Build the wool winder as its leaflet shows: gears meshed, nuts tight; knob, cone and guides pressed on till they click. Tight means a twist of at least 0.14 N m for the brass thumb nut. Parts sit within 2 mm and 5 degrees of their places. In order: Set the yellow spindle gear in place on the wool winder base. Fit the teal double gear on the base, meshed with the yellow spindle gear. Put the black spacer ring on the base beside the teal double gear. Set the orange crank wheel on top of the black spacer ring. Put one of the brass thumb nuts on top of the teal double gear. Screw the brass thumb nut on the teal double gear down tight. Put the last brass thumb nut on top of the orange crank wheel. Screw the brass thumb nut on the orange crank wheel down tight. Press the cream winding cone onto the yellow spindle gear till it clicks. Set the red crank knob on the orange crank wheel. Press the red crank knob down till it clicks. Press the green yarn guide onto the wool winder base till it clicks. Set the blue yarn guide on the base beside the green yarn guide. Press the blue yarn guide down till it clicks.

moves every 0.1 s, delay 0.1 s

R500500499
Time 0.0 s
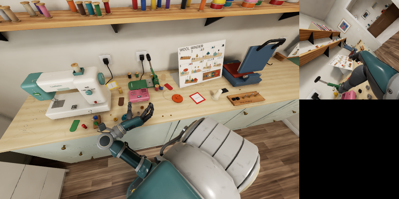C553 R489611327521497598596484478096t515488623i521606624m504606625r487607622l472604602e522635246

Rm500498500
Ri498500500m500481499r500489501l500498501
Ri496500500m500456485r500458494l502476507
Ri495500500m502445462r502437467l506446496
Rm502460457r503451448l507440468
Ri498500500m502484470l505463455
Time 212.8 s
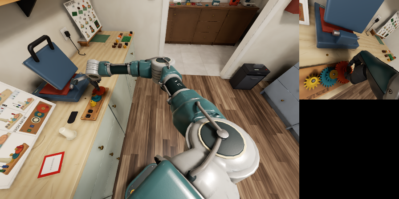C553 R416627371499600499446501584007t515532624i515564625m507544565r491540558l479540552e511570341

R501499498500558499500
R501499498500558499500i504480493r500502499l500501499e444502476
R501499498500556499500
R501499497500547498500
R501499497500537498500
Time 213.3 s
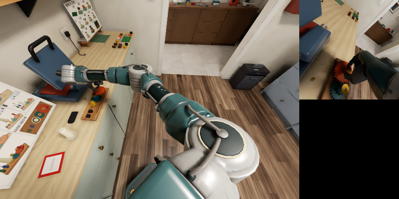C553 R416627371499600500543501590008t515531624i517563625m507545563r490542556l478542551e486572329

R501499497499531499500
R501500496499527499500
R501499496500517499500
R501499496500507499500t505517495i501482493r500501500
hold
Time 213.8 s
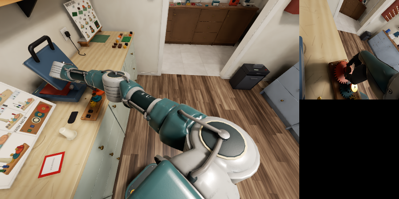C553 R416627372500600500578500563008t513531624i518563625m507545563r490542556l478542551e471569318

hold
R501499496500500500500t505513496i501486495
Rt501505499i500495499
R501499496500497500500t500499500i501501500
R501500496499494500500t500499500e507500507
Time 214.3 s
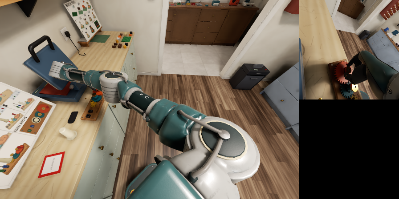C553 R416627372500600501578500563010t514530624i517564625m507545563r490543556l478542551e472569319

R501500496499493500500t500498500i500501500e508500508
R501499497500491500500t500497500i500501500e510502510
R501499498500480500500i500501500
R501499498500468500500
R501499499500460500500
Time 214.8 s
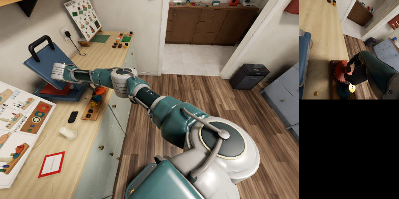C553 R416627371500600500555500584014t514526624i517567626m507545563r490543556l478542551e483571328

R500499498500458500500i500499499e541499525
R500499498500457500500
R500499498500457500500
R500499499500457501500i500499500
R500499498500458501500t501501501i497503501m500499508r500497507l501498506e536496513
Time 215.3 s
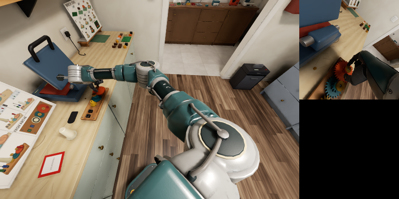C553 R416627371501600500479500598015t514526624i517568625m507545563r490543556l478542551e504571339

R500499498501469501500t501504500m499499511r500497510l501497509
R500498499501483501500t501504500i498502500
R500499499500491500500t501505500l500500503
R500499499499493500500
R500499499500498500500t500501500m500500501
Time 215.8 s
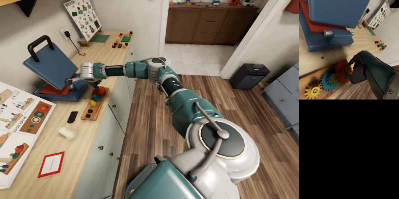C553 R416626371500600500447500585011t515531624i515571625m506543573r490540566l479539559e512569342

R500499500500504500500t501504499i501493499
R500500499500516500500t501513495i502484496m500500498r500500497l500500498
R500500499500528500500t503523491i504476492m500500497
R499500498500535500500t503526490i503475491m500500497r500500497l501500497
R500499499500536500500t504523491i502478492m500500497r500500497e468502488
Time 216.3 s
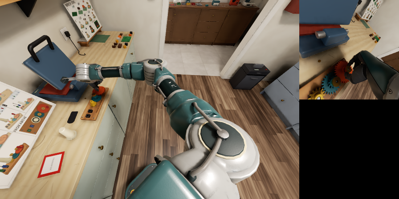C553 R416626371500600500479500598007t513532624i516566625m506543571r490540563l479539557e505571339

R500499499500536500500t505520493i502481494m500500497r500500497l501501498
R500499498500535500500t507522491i504480493m500500497r500500497l500500498
R500500498500524499500t508525490i504478492m500500497r500500497l500500498
R500499498500510499500t509525490m500500497l500500498
Rt510524490m500500497r500501498l500501498
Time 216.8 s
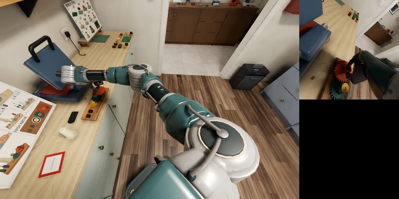C553 R416627371500600500526500597005t510534623i517565625m506543566r490540559l479540554e492572334

Rm500500497r500501498l500501498
hold
Rt511524490m500501499r499501499l500501499
hold
R500499500
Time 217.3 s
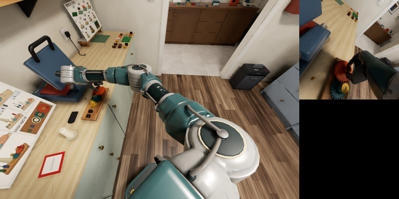C553 R416627371500600500526500597006t511534623i517565625m506544563r490541557l478541552e492572334

Rt512524490m500501499r500502499l500501499
hold
hold
R500500499500501500500t508516495i501487496
Rt501503499i500498499r500499500
R500500499500499500500t499499500i500501500
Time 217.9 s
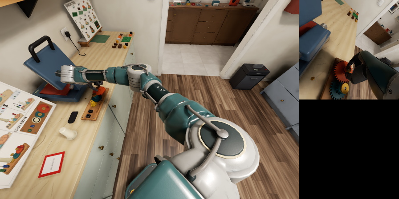C553 R416627371500600500526500596007t512533623i517565625m506545562r490543556l478542551e492572334

R500499499500495500500t500499500i500501500
R500499499500493500500t500499500i500502500
R500500499500491500500t501499500e508496505
R500499499501478500500
R500498499501467500500t504499501i498501501m500498512r500498510l501497509
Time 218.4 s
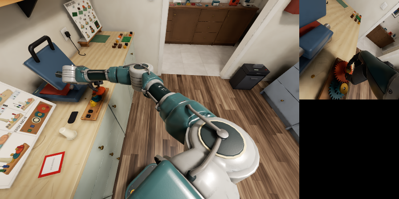C553 R416627371500600500514500599011t511530624i517567624m506545562r490542556l478542551e497570337

R501498499500472500500t504499501i498499501
R501499499500484501500
R499499498500491501500i500495500m500501503
R499499498500494500500i500495500
R500499499500499500500i500497500
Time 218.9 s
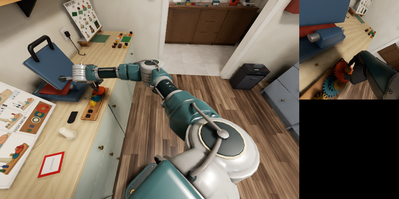C553 R416626371500600500477500597012t515528625i515566626m506543574r490540566l479539559e505570340

R501500498500505500500t501515496i502486496m500500498r500500499l500500499
R500500498500510500500t503529489i505473489m500500497r500500497l500500497
R500500498500514500500t504538482i507464481m500500497l501500497
R500499499500516500500m500500497r500500497
R501499500500516500500t506531486i496473485m500500497r500500497l501501498e484499494
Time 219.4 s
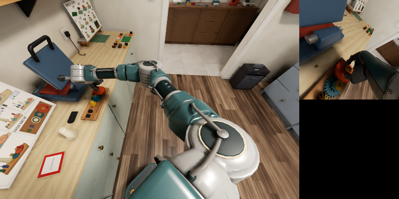C553 R415627371499600500491500600003t514534623i522560625m506544571r490540563l479539557e500571338

R505499500500517499500t508532485i503469483m500500497l500500498
R507499500500517499500t510532484m500500497r500500497l500500498
R507499500500517499500t507532484m500500497l500500498
R508498496500516499500t498513492i505474485m500500497r500501497l500501498
R508498494500511499500t497516491i505473485m500500497l500501498
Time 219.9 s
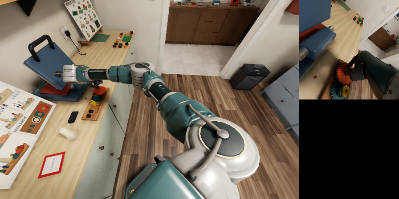C553 R415627371499600500520500598000t523551617i517554622m506544566r490540559l479540554e494571333

Rl500501498
Rm500501498r500501499
Rl500501499
Rt497515492i504474485
Rt495506497i502483491m500500502r500500501l500500501
Rt493486505i499502500m500497504r500498503l500499503
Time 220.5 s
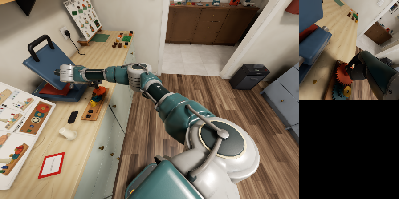C553 R416626371498600501526500596000t523552618i519554623m506545564r490542557l478541551e494571333

Rt492472506i497516502m500499507r500499506l501498507
Rt491469506i496519502m500500506
Rt487465506i497516501m500501506r500500503
Rt482463506i499506501m500500504r500500502l500500502
Rt481468503i499500500m500500503r500500502
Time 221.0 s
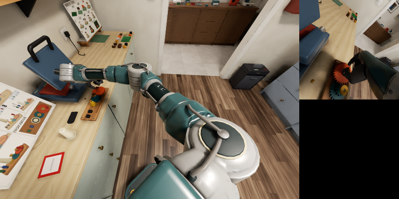C553 R416626371499600500527500596024t516520624i515574625m506543573r490540564l479539558e492571334

Rt496496500i500497500r500500502
Rt501506500i500498500
Rt503509500
Rt503507500
hold
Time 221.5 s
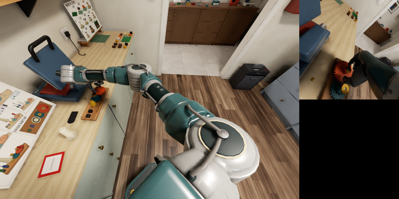C553 R416627371500600500527500596022t514520624i515572625m506543574r490540565l479539559e492572334

Rt501501500i500497500
Ri500499500
Rt501508499i501490498m500500499
R499499499500498500500t500501500i500498500m500501500
R499499499500495500500t500504499i500495499
R500499498500493500500t501513497i502487497m500500498r500500498l500500498
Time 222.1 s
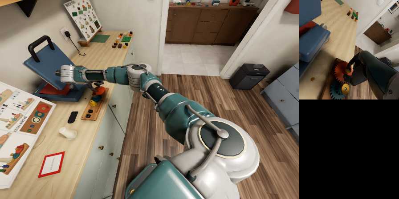C553 R416627371500600500525500597015t515525624i515567625m506544574r490540565l479539559e493571334

R501499498500490500500t502520495i503480494m500500497r500500497
R500499498500478500500t499496502i499505501m500500501r500500501l500500501e519497510
R500499498501467500500t500500501i500498500
R501499498501472500500t500515495i502483494m500500499r499501500l501500500
R500499499500484500500t503531487i505469486m500500497r500500497l501500497
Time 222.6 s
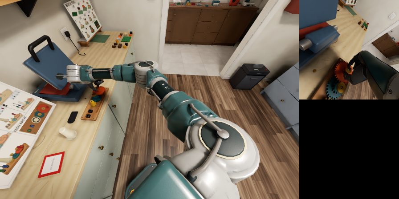C553 R416627371500600500488500599010t516529624i516565625m507544574r490540565l479539559e503570339

R499499498500492500500t503534484i506466483m500500497r500500497
R499499498500494501500t502534484i507465483m500500497r500500497l500500497
R499499498500498501500m500500497r500500497
R499499499500504500500m500500497l500500498
R499499499500511500500m500500497r500500497l501501498
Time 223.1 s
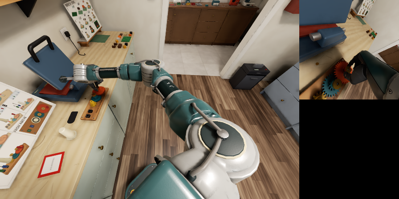C553 R416627371500600500477500597007t517531623i515563625m507544569r490540561l479540555e504571339

R499499498500515500500
R500499498500516500500m500500497r500501498l500501498
R500499498500516500500e484498494
R500499498500516500500m500500497r499501498l500501498
R500499498500516500500
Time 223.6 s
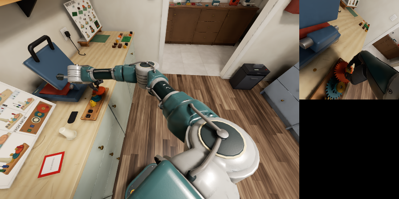C553 R416627371500600500503500600007t512532623i516563625m507544564r490541558l479541552e497571336

R501499498500517500500
R501499498500516499500t510533485m500501499r500502499l500500499
R501499498500510499500
Rt513533485
hold
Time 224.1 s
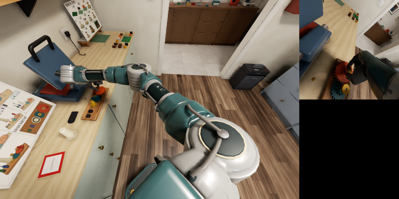C553 R416627371500600500526500597006t509532623i516562625m507545562r490543556l478541551e492571333

hold
Rt507518494i502482493
Rt499500500i500499500
Rt499499500i500501500
Rt500499500i501501500
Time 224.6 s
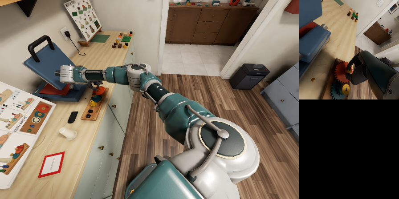C553 R416627371500600500526500597009t509530623i516564625m507545562r490543556l478541551e492571333

Rt500499500i500501500
Rt500498500i500501500
Rt502492500i499507500m500499504r500499504l501498502
Rt504493501i499508500m500498507l500498505
Rt505495501i499505500m499499509r500498507l500499504
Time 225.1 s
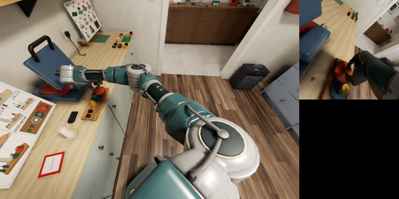C553 R416627371500600500526500596019t511524623i516571625m507544566r490542559l479540553e491571334

Ri499500500l500500506
Rm500500505r500501503
Rt501500500m500500502r500500502
Rm500500502r500500502
Rr500499502l501500501
hold
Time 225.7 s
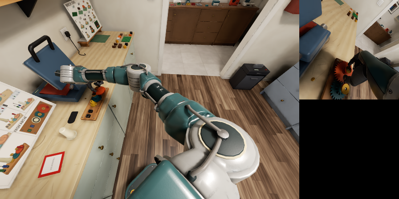C553 R416627371500600500526500596020t514522624i515572625m506543574r490541565l479540559e491571334

R500499499500494500500t501502500i501498500
R501499499500483500500t501510498i501490498m500501499r500500499l500500499
R501500499500468500500t500502500i500498500m500501500r500499500l500499500e530499514
R501500499500454500500t501510498i501491498m500500499r500500499l500500499
R501499499500457500500t501514496i502486496m500500497r500500497l500500497
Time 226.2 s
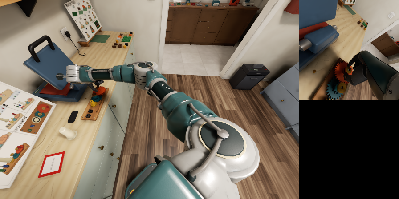C553 R416627371501600500484500599012t515528623i516566625m506544573r490540565l479539559e503571339

R501498499501473501500t502522493i503478492l501500497e522498508
R500498499501487501500t500522493i503479492m500500497r500500497l501501497
R500498499500492500500t499522493i503478492m500500497r500500497l501501498
Rt499522492m500500497l500500498
R501499500500502500500t499523492i504477492m500500497r500500497l500500498
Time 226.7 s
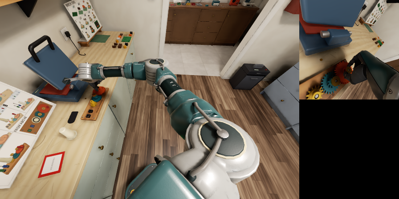C553 R415627371500600500456500590007t518531623i515563624m506544568r490540560l479540555e510570341

R501499500500510501500m500500497l500500498
R501499499500518500500
R501500499500522500500t499523491m500500497r500501498l500501498
R501500499500523500500e479498494
R501500500500523500500t501520493i499482492m500501498
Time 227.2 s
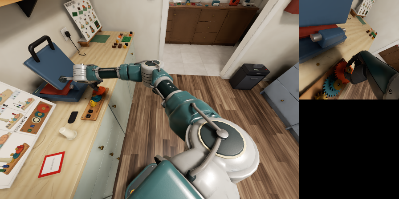C553 R415627371499600500484500599006t514532623i520562625m506544564r491541557l479541552e503570339

R501500500500524499500t503521492i499480491r499501499l500501499
R502500500500524499500t506523492i501479491
R504499499500524499500t507523491r499501499
R505499498500519499500t508523491i502480492r500502499
hold
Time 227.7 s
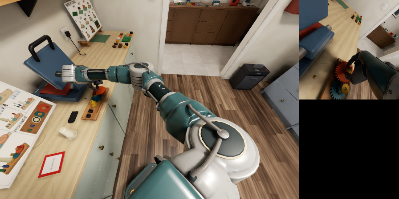C553 R415627371499600500524500597005t512533623i521561624m506545563r490542556l478542551e493571334

R504499499500503499500
hold
Rt509523491
Rt505512496i500489496
R505497498t499500500i500499500
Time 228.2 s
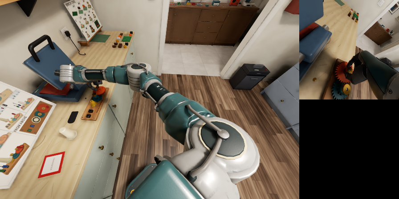C553 R415626371500600500526500597006t513532623i518562625m506545563r490543556l478542551e493571333

Rt499499500i500501500
R504497499t499499500i500501500
Rt500499499i500500499
Rt500499500i500501500
Rt501494500i499507500m500499504r500498504l500499503
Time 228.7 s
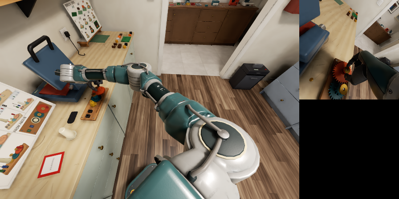C553 R416626372500600500526500596012t512527623i518564625m506545563r490543556l478542551e492571334

Rt502493501i498507501m500498507
Rt502495500i497504500m500498507r500498507l501498506
Rt502499500i498501500m500500506r500500504l500499503
Rm500501504r500500504l500500503
Rm500501503l500500502
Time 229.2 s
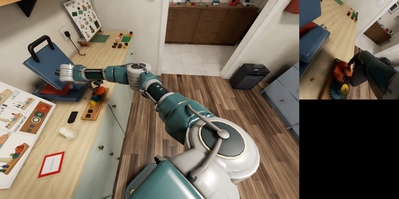C553 R416626372500600500526500596020t515522624i515571625m506543572r490541563l478540556e492571334

R500498498r500500502
R500490498r500500502
R500481498500499501500t500496500i500504500m500500501l501500501
R500480495499496503500t500491500i500509500r500499501
R499485490498491505500
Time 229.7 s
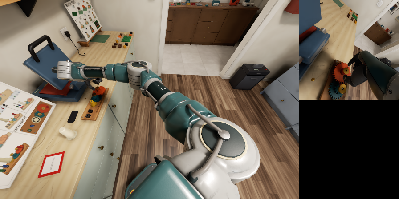C553 R416620371498600499524501597025t515519624i515575625m506543574r490541566l479540559e493568335

R497490484498487507500l500499501
R496492479497485508500e521500509
R495494476496484509500
R494494476496483509500
R494496474496483509500
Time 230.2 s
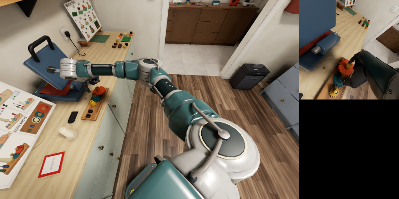C553 R412616361485598491496508600033t515513624i515580625m506543574r490540566l479539560e504569340

R494496474496484510500
R494498473496484510500
R494498473496484510500
R495499472496483510500
R495499471495483510500e517506502
